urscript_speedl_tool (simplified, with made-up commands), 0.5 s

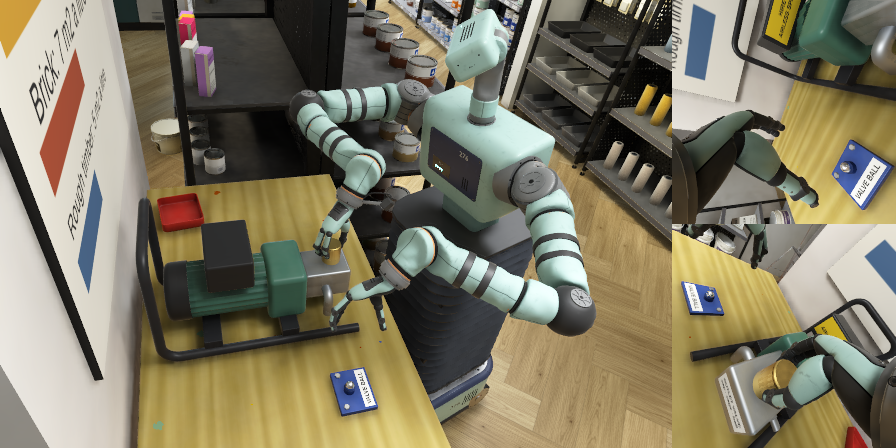R 51 785 866, 1 100 1, -74 1 -68, 37, tips 13 15 105, 20 63 106, 5 66 106. L 104 780 639, -4 92 -38, 99 8 9, 81, tips 13 10 103, 20 -89 104, 6 -90 105. Base. Camera 963, 5 63 77, 100 -7 0

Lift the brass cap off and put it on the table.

right: speedl(in_tool([-0.001, 0.000, 0.002, 0.00, -0.01, -1.82]), a=5)
right: rq_move(187)
right: set_thumb([0.000, 0.004, -0.002])
right: set_index([0.000, 0.000, 0.000])
right: set_middle([0.000, 0.000, -0.002])
left: speedl(in_tool([0.001, 0.000, -0.001, 0.00, 0.00, 0.00]), a=5)
left: rq_move(0)
left: set_thumb([0.000, 0.000, 0.000])
left: set_index([0.000, 0.000, 0.000])
left: set_middle([0.000, 0.000, 0.000])
set_base([0.000, 0.000, 0.000])
